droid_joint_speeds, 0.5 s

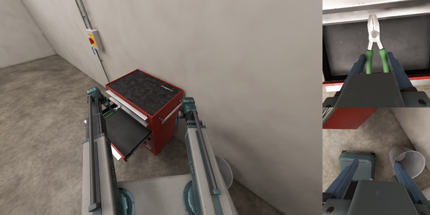R joints 6 13 46 0 -90 -6, 510 -217 927, 1 -1 -100, 0 -100 1, 80. L joints 20 121 131 12 -84 -66, 702 357 933, 16 -17 -97, -71 -71 0, 49. Torso joints 677. Camera 42 -7 1628, 69 -6 -73, -9 -100 0

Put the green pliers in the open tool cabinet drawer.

[0.00, 0.000, 0.000, 0.00, 0.00, 0.00, 0.00, 0.00, 0.000, 0.000, 0.00, 0.00, 0.00, 0.51, -0.100]
